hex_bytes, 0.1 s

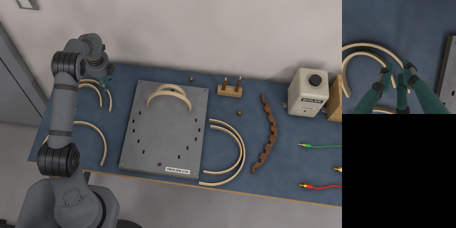R -299 1341 858, 2 100 4, 80 -4 59, 26. Base. Camera 1400, 0 88 47, 100 0 0

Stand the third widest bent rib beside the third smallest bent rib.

8047FC86480E7F481ACCF800800800
